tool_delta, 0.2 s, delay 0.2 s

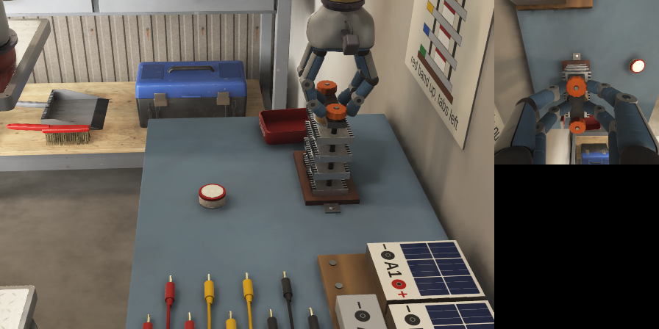R 136 454 882, 1 100 0, -100 1 -7, 27, tips 18 -21 148, 18 21 147, -18 17 146, -18 -17 146. Camera 1455, 1 54 84, 100 -1 0

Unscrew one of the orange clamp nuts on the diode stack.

R501500501500500500480t500538477i500451467m500459473r500541473
